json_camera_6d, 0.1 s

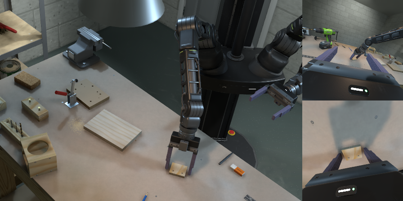R 110 272 1739, -18 92 34, 96 24 -14, 82. L 448 26 1733, -78 41 -48, -62 -61 49, 110. Camera 1349, 10 -75 -66
{"right": {"position": [0.110, 0.272, 1.739], "rotation": [0.209, -0.306, 0.929, 0.960, 0.243, -0.136], "gripper": 0.082}, "left": {"position": [0.448, 0.026, 1.733], "rotation": [0.087, -0.679, -0.729, -0.624, -0.608, 0.491], "gripper": 0.110}}

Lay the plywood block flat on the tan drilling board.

{"right": {"position": [0.110, 0.272, 1.739], "rotation": [0.209, -0.305, 0.929, 0.960, 0.244, -0.135], "gripper": 0.042}, "left": {"position": [0.448, 0.026, 1.733], "rotation": [0.088, -0.679, -0.728, -0.624, -0.607, 0.491], "gripper": 0.110}}
